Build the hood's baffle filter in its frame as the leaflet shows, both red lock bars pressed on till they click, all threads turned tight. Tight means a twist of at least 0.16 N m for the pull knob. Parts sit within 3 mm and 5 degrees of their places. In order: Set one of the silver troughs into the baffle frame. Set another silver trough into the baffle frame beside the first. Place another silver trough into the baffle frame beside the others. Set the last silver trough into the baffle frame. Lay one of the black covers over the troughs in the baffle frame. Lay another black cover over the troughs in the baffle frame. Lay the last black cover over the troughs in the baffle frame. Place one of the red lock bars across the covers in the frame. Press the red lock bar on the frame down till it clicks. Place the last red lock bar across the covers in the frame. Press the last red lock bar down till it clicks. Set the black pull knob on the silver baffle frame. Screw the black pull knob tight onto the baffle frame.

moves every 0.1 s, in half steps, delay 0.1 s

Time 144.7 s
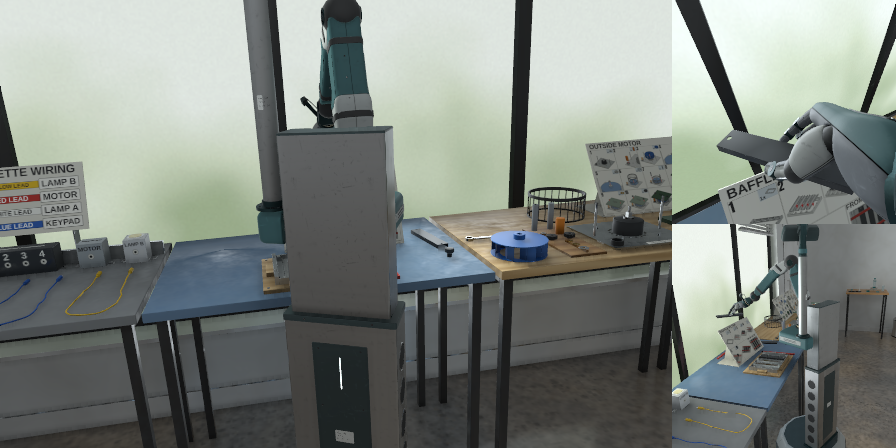C515 R485552701443569544561500579022t515521625i515571625m507545563e507462586

B499499422
B499499426
R501500502 B499499432
B499499436
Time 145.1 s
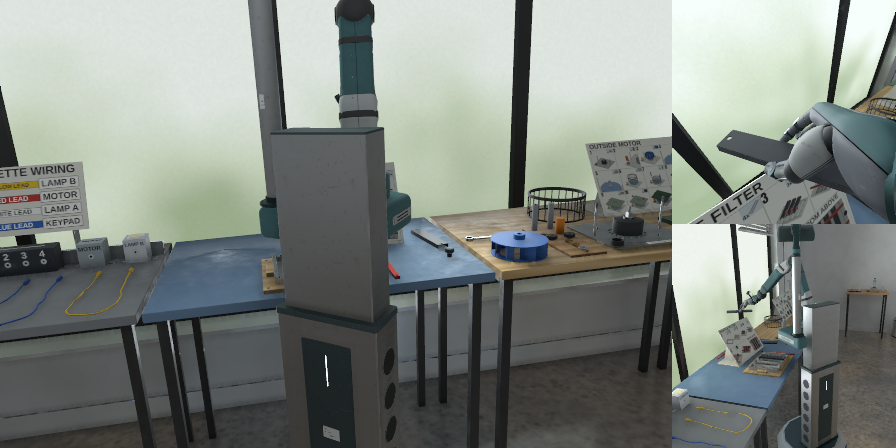C515 R518552702453569555576500565022t515521625i515571625m507545563e515462584

R499498498 B499498440
B499498445
B499498451
R499500498 B499498457
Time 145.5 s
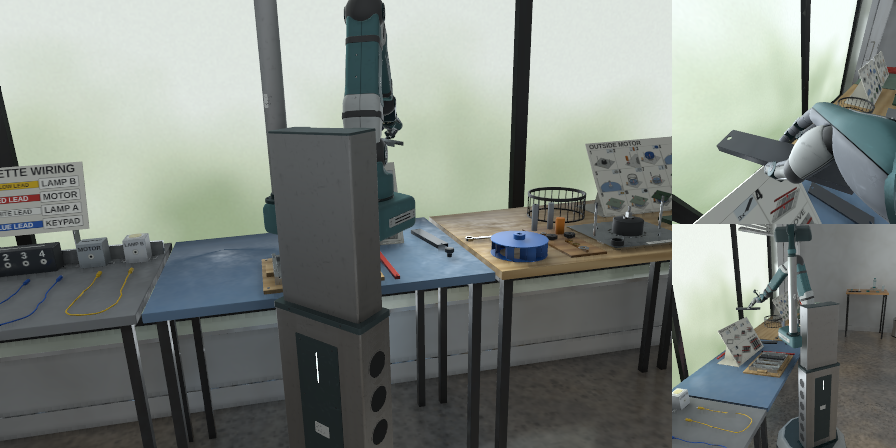C515 R539552698462569561585500553022t515521625i515571625m507545563e519462583

B499498463
B499498468
Rt500514497 B499498474
B499498481
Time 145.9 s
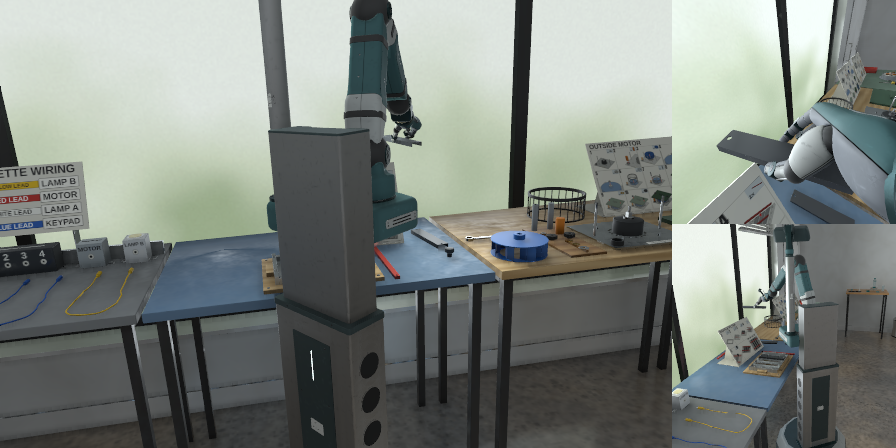C515 R556552693469569565590500543022t515521625i515571625m507545563e523462581

R498498501 B499498488
hold
R498500501 B496498498
R499500498 B491498498
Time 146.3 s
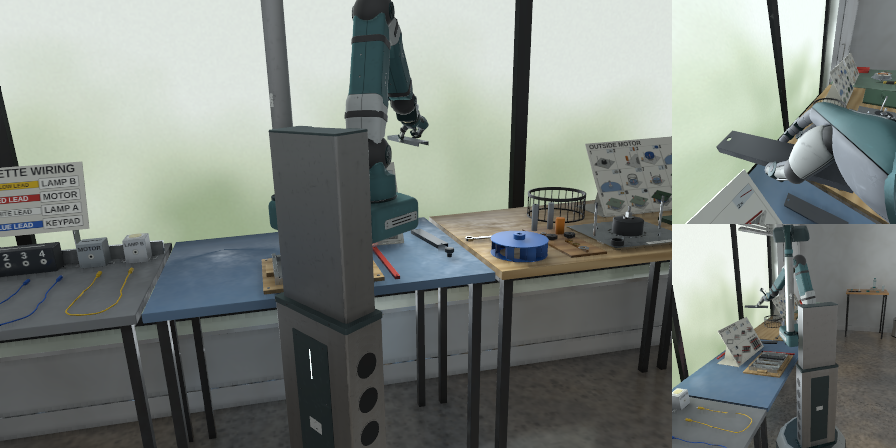C515 R558552693470569566591500542022t515522625i515571625m507545563e524462580

B484498495
B477499490
B471499484
B465500480
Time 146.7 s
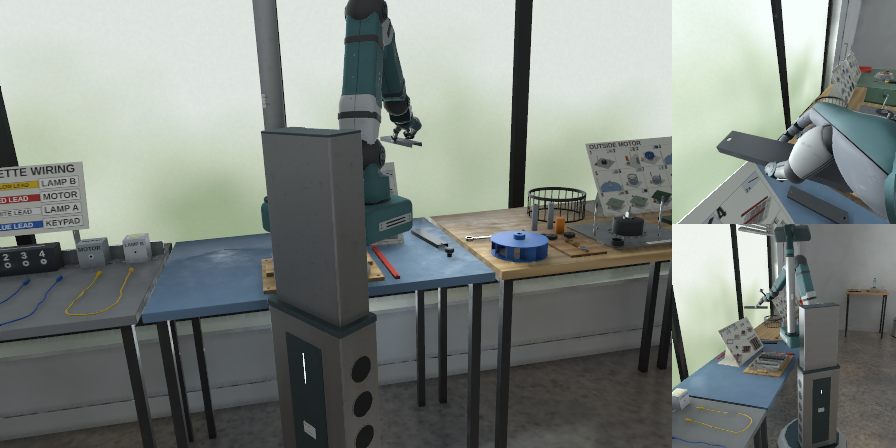C515 R550552688469569565590500543022t515522625i515571625m507545563e517462575

B458500477
B452501476
B447501475
R500498497 B443502475
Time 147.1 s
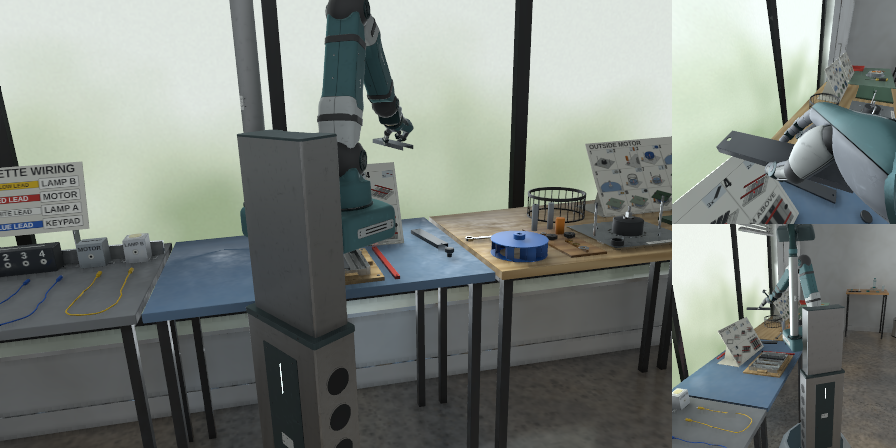C515 R543552676471569566592500540022t515522625i515571625m507545563e508462566

B438502476
B434503477
B431503478
B428503479
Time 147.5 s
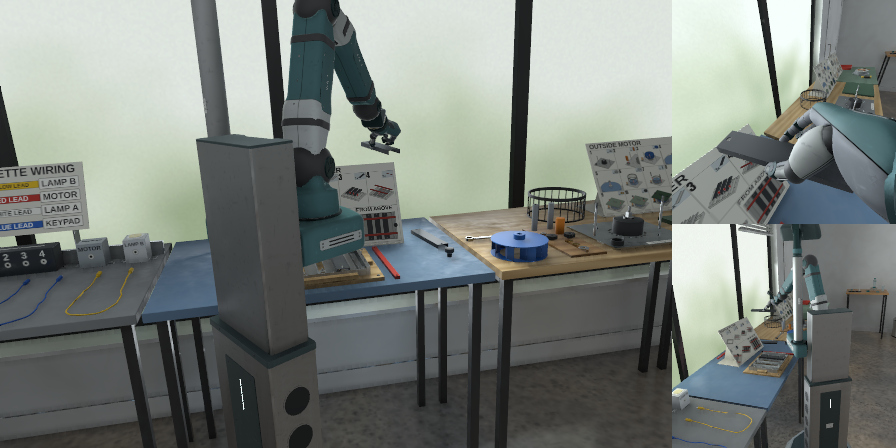C515 R528552654475569568594500535022t515522625i515571625m507545563e486462544

B426503481
B424504481
B423504482
R498500501 B422503484
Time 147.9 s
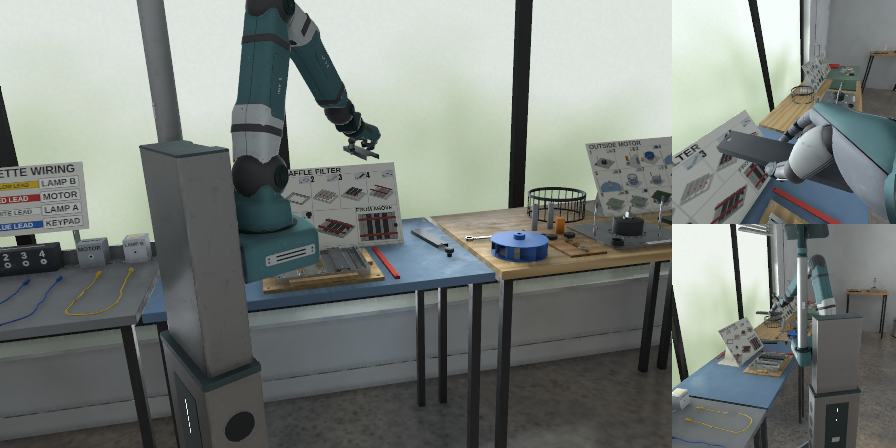C515 R511552632479569569596500529022t515522625i515571625m507545563e462462525

B422503486
B423503486
B424503487
B426502488
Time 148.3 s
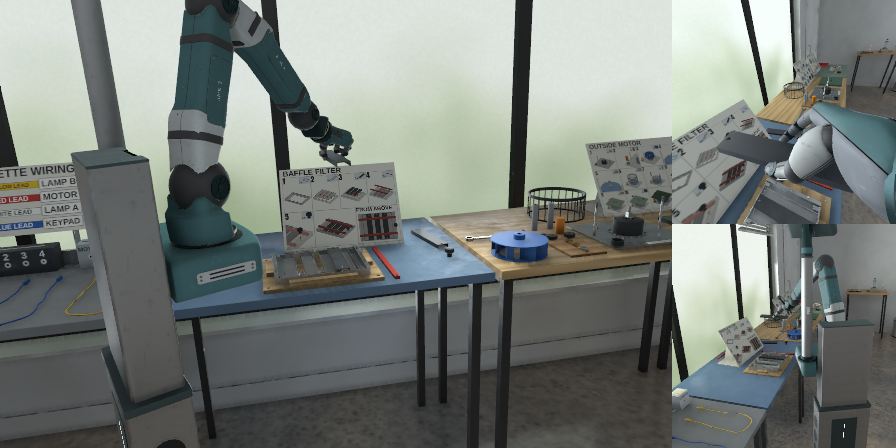C515 R493552614482569570597500525022t515522625i515571625m507545563e443462511

B428502488
B432502488
B436502488
B440502490
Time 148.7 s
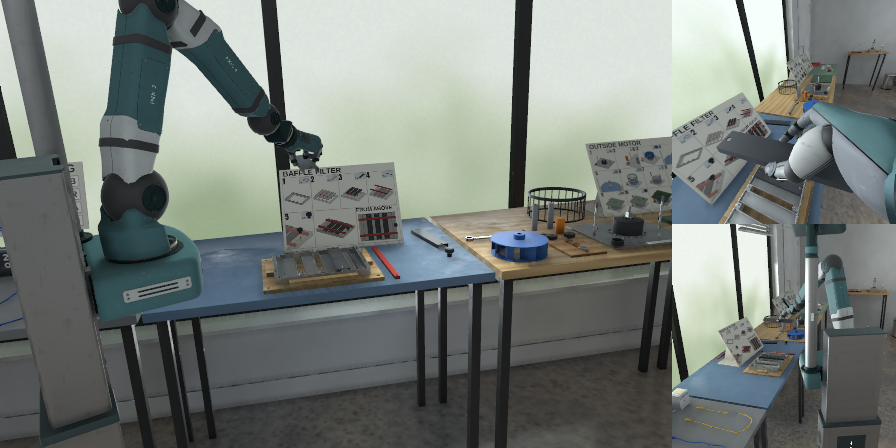C515 R473552595485569571598500521022t515522625i515571625m507545563e419462495

B444502491
B449501493
B455501495
B461501496
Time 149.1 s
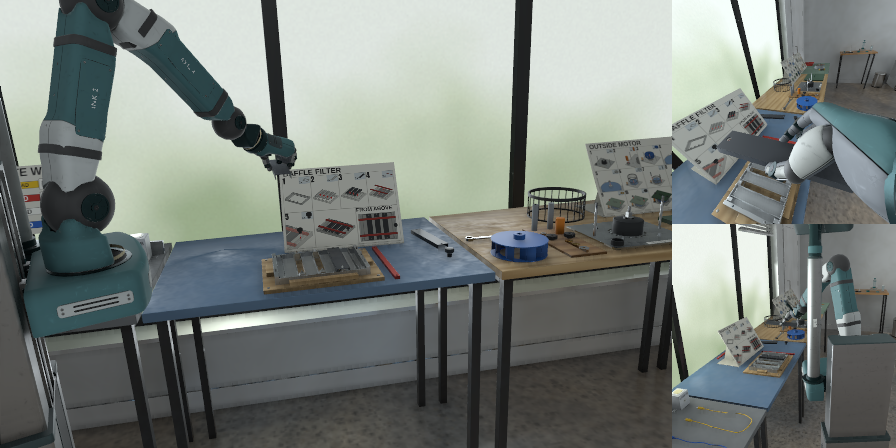C515 R458552582487569571598500518022t515522625i515571625m507545563e399462483

B466501497
B473500499
B480500501
B487500501
